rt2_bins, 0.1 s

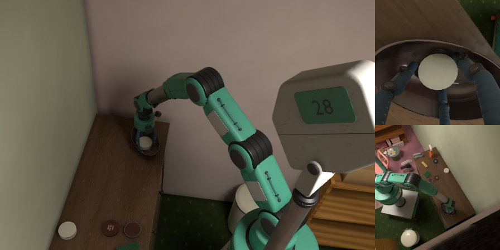R 844 -81 832, -1 0 -100, -80 -60 1, 80. Camera -114 807 2440, 41 -53 -74, -73 -68 8

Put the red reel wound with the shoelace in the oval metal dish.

0 128 128 136 128 128 128 96
